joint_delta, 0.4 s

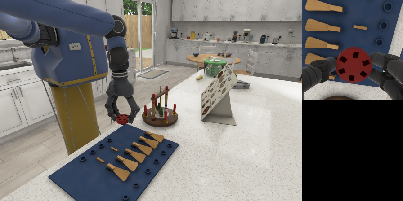R joints 111 33 -115 107 -72 12 -33, 745 -160 153, 1 1 -100, -97 -26 -1, 52, tips 0 -37 176, 15 37 178, -15 37 178. Torso joints 777. Base. Camera 1274 -556 530, -62 67 -42, 73 68 0

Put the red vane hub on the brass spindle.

R534415507498520546583486t500508499i500495499m500493499 B500500500
